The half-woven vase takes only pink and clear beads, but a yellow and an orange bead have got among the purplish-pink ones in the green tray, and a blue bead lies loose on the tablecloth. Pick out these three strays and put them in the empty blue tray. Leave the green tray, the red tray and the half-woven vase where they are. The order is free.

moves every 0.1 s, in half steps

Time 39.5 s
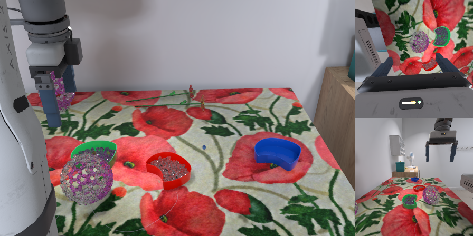C533 R453587392500600500496500600110e469475317

R500500500500500500460
R499508507500500500460
R499522518500500500460
R500540535500500500460
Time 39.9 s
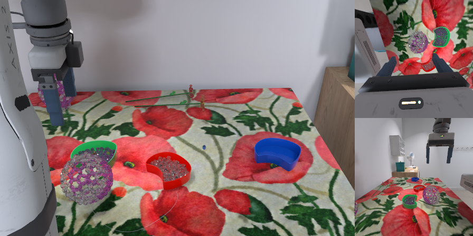C533 R452590394500600500496500600088e468476320

R500554550500500500460
R501564558500500500460
R500568562500500500460
R498570561500500500460
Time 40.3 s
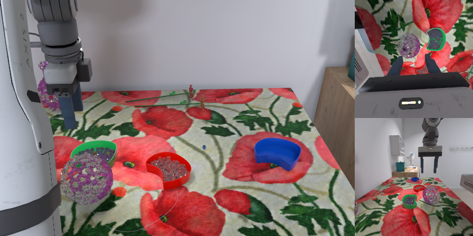C533 R452604407500600499496501600052e466483335

R499568559503500500461
R499568559503500500500
R501568558
R499570559
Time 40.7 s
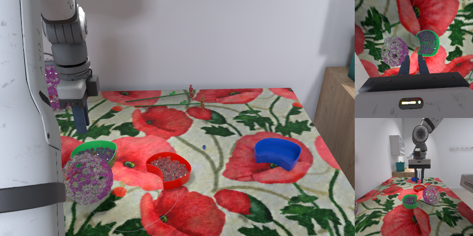C533 R452618419500600500496500600018e464494350

R501572558
R499572554
R499572551
R499562540
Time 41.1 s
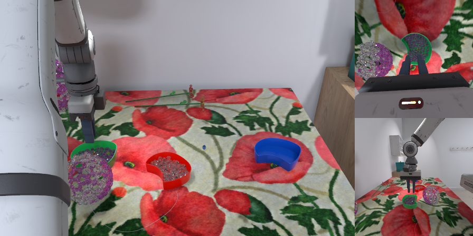C533 R451634430500600500496500600017e463507363

R501548525
R500528511
hold
R499502501
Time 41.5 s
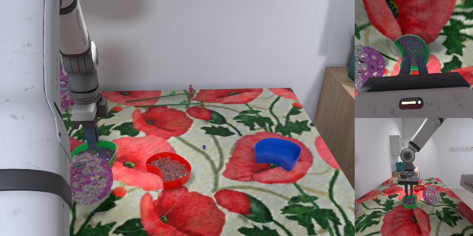C533 R451639432500600500496500600017e462513368

hold
hold
R499506501
R496518502
R494526503
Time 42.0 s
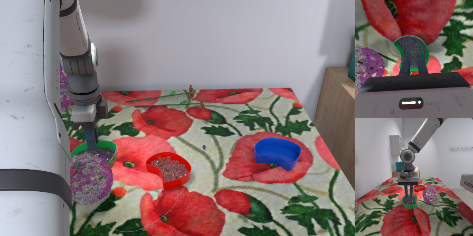C533 R451641432500600500496500600017e462514369

R496526502
R500522500
R500518500
R500512500
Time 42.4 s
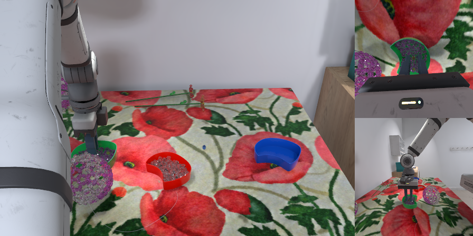C533 R450645433500600500496500600017e461518371

hold
R500504500500500500497
hold
hold
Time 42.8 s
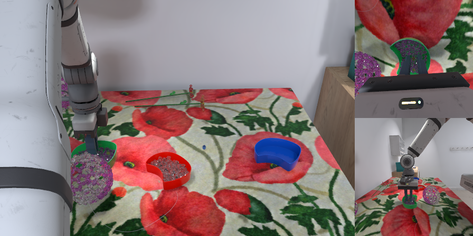C533 R450646433500600500496500600015e461518371

R500502500500500500497
hold
R500500500501500499497
hold
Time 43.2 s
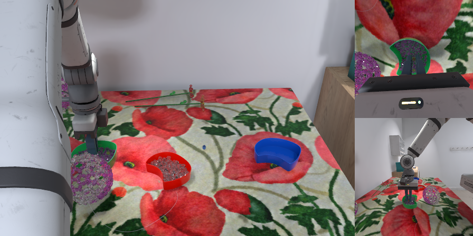C533 R450646433500600500496500600010e461518371

R500500500500500500500
R501496499
R501482499
R500466500500500500496
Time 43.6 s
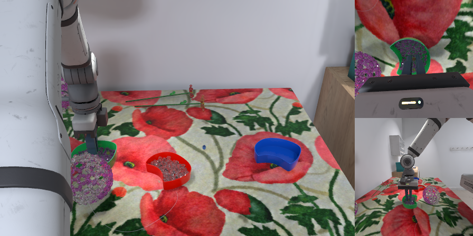C533 R450645433500600500496500600009e461517370

R500460500
R500466500
R500480500500500500509
R500492500
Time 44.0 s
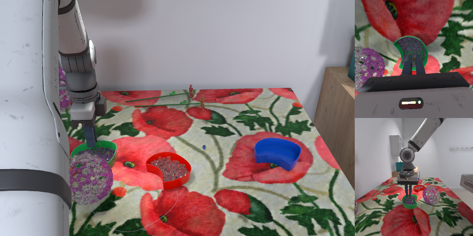C533 R450638433500600500496500600009e462513368

hold
hold
hold
hold
R517492499
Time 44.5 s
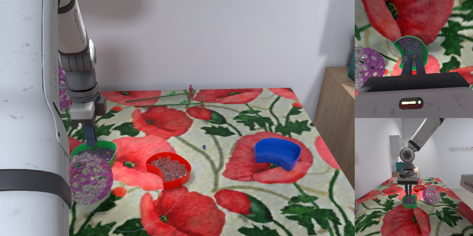C533 R450638433500600500496500600010e462513368

R537484499
R568482500
R592488501
R608492502
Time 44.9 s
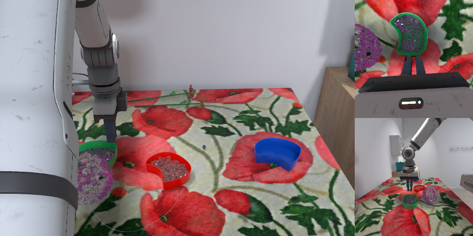C533 R466635433500600500496500600010e469511367

R612496500499500499500
R612498500
R612500500
R613498501
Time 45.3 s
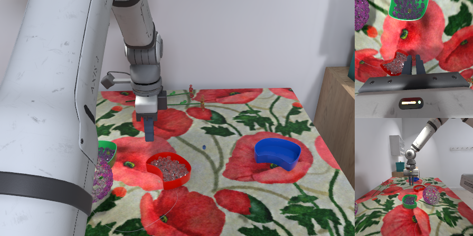C533 R489635434500600500496500600010e481511367

R613498501
R612500500
R612500500
R612500500
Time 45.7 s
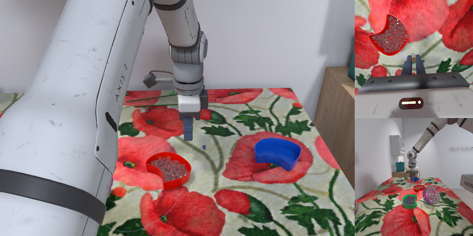C533 R509635435500600500496500600010e494514367

R610500502
R610500502
R612500500
R613500501
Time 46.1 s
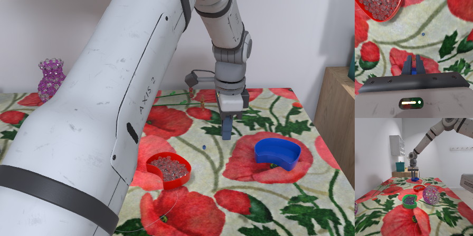C533 R532635436500600500496500600010e506519366

R612504500
R606508500
R599512499
R574516500
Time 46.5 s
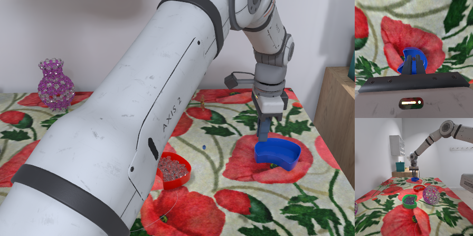C533 R557637436500600500496500600010e518528366

R545518501
R518512501
R506504500
hold
hold
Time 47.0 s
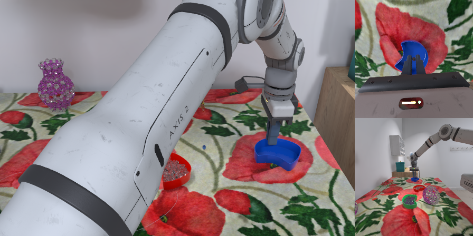C533 R561639436500600500496500600010e521532367

R504512504
R510524507
R509538505
R507540504
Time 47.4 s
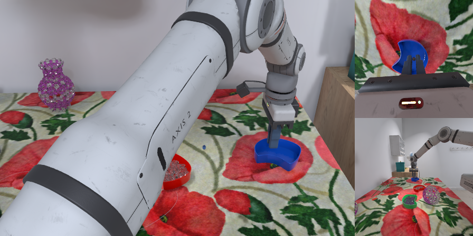C533 R562643438500600500496500600010e523537368

R501532501
R501522501
R500510500500500500500
R500504500500500500510
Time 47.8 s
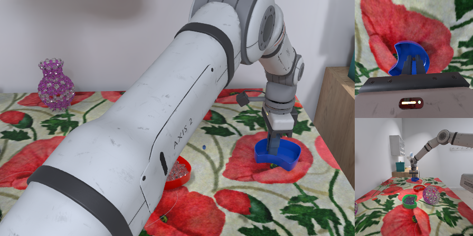C533 R563649438500600500496500600010e523540369

R500500500500500500508
hold
hold
hold
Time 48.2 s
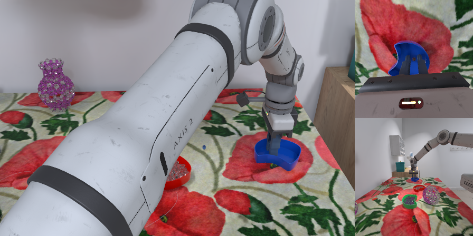C533 R563649438500600500496500600018e523540369

hold
hold
hold
R500482500
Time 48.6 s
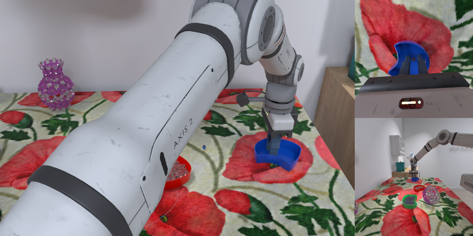C533 R563649438500600500496500600018e523540369

R496462499
R473444500
R445442498
R416454499497500500500
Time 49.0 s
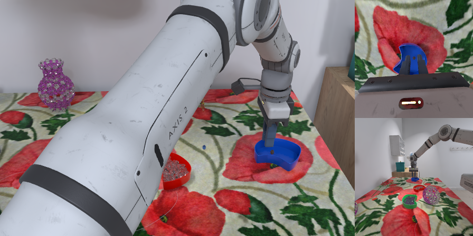C533 R557639437500600500496500600018e519531367

R401470498
R394486500497500500500
R392492498496500502500
R391496497496500502500
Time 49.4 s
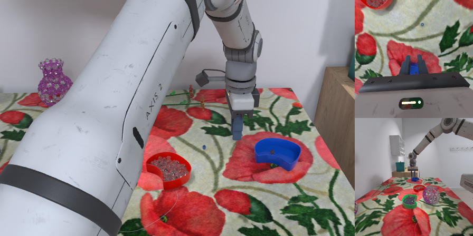C533 R536635437500600498496502600018e508521367

R391498497496500502500
R391500497497500500500
R392500498496500499500
R392500498494500500500
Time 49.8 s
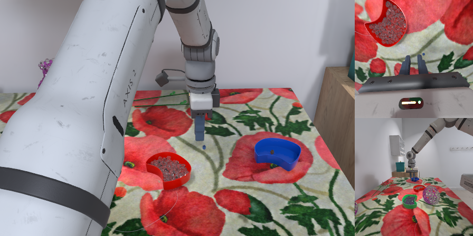C533 R513635435501600495496505600018e496516368

R392500498
R391500497496500502500
R391500497
R395500498
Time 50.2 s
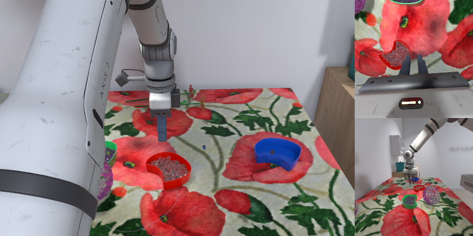C533 R491635434501600492496508600018e484514369

R404500498499500501500
R425502499
R450502500
R477502501
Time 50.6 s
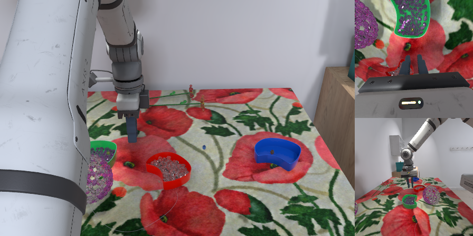C533 R476635434501600491496509600018e475514369

hold
R500500500
hold
R499498499
R487500499
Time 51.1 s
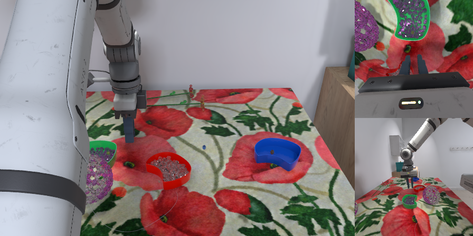C533 R474635433500600491496509600018e475514369

R470504500497500500500
R450508500
R442510501
R449512499
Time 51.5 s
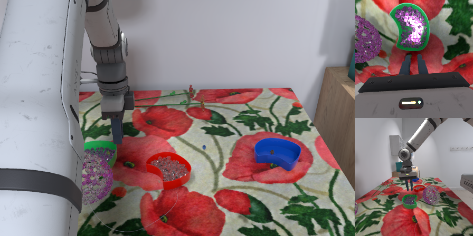C533 R465636433500600490496510599018e470515370

R466512498
R483508501
hold
hold
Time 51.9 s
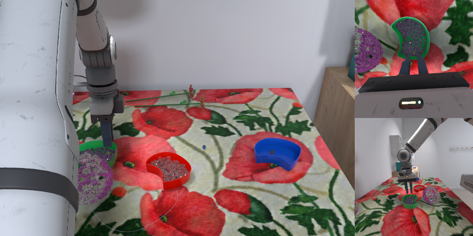C533 R460638433500600490496510599018e467516371

hold
R494512497500502500497
R488524495
R488530495500500500500
R494526497
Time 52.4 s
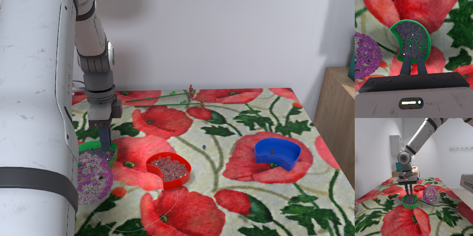C533 R459642432500600490497510599015e466518372

R499522499
R499518501
hold
hold
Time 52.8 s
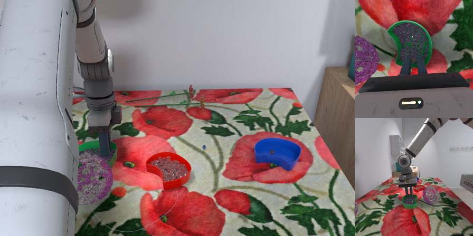C533 R458646432500600490496510599015e466521373

R501502499500500500497
hold
R501502499500500500496
hold
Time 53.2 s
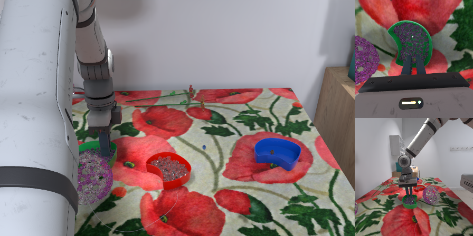C533 R458646432500600490496510599011e466520373

R501502501500500500497
hold
hold
hold
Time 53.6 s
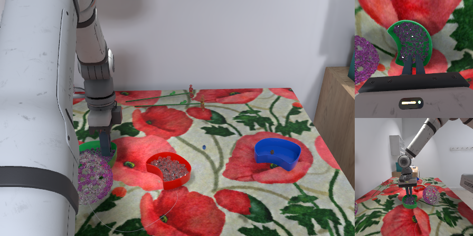C533 R459646432500600490496510599008e466521373

R500492500
R500476500500500500496
R500464500
R500462500
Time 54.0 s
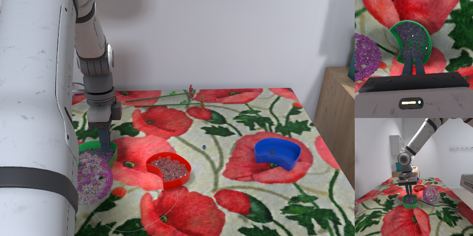C533 R459643432500599490496510599008e466518372

R500472500500500500509
R500484500
hold
R500500500
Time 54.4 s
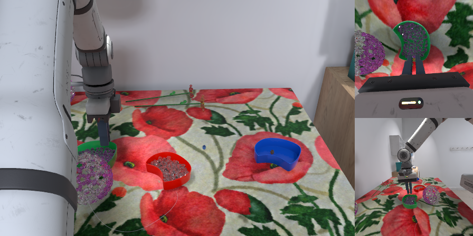C533 R459638432500600490496510599008e466516370

hold
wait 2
R517492499
R540486499
R571484497
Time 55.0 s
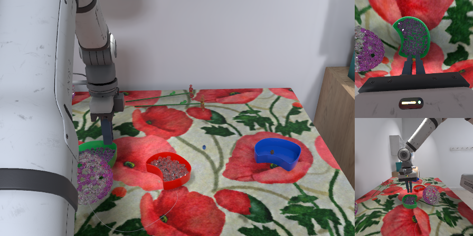C533 R462636432500600490496510599008e468515370

R593490496503500500500
R609494497
R615496497503500500500
R615498497501500499500
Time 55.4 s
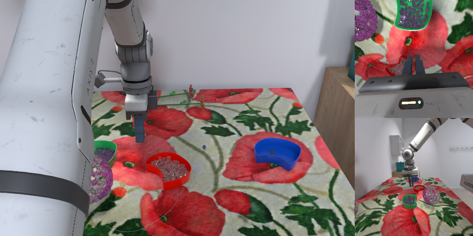C533 R480635432500600492496508600008e480513369

R615498497504500498500
R613500496
R615500497504500498500
R613500499
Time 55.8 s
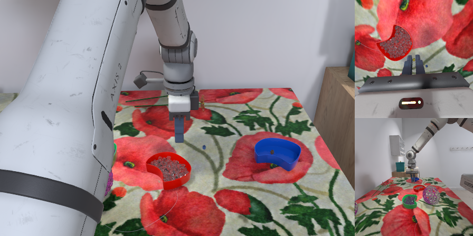C533 R507635433500600494496506600008e493514367

R612498497503500500500
R612498497503500500500
R615500497504500498500
R615500497504500498500
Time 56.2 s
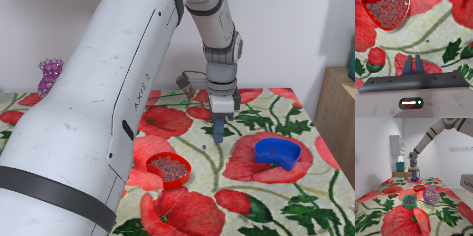C533 R530635433500600497496503600008e505518366

R613500496504500498500
R613502496
R612504497503500500500
R609508497503500500500
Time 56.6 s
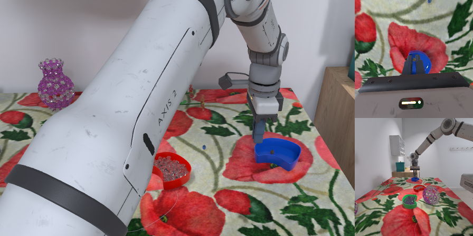C533 R551635433500600499496501600008e518525365

R600512498
R575516499
R547518500
R520512499
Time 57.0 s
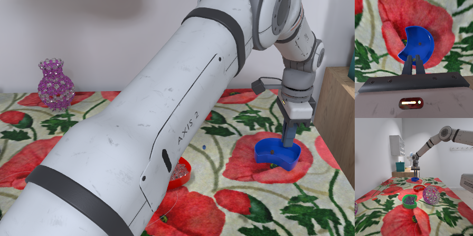C533 R570638433500600500496500600008e526534364

hold
hold
hold
R500510500
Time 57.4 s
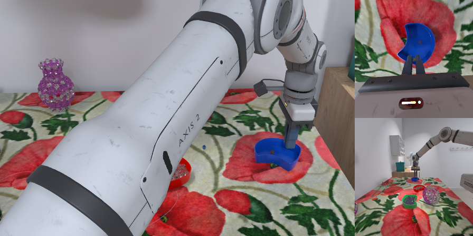C533 R571639433500600500496500600008e527535364

R500524500
R500536500
R500538500
R500530500
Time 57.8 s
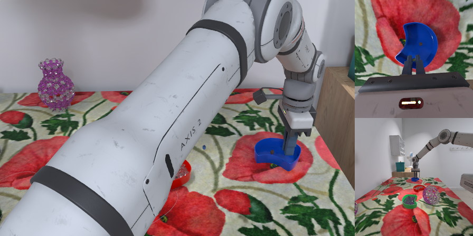C533 R571645433500600500496500600008e527539366

R500520500
R500508500
R500504500500500500510
R500502500500500500509
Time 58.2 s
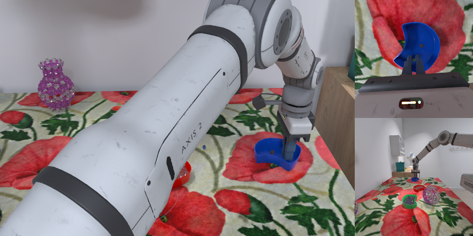C533 R571648433500600500496500600008e528540366

hold
hold
hold
hold
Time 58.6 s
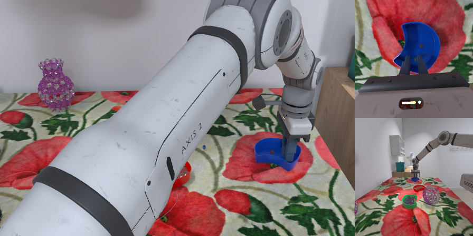C533 R571648433500600500496500600017e528541366

hold
R499484499
R494466500
R473450505
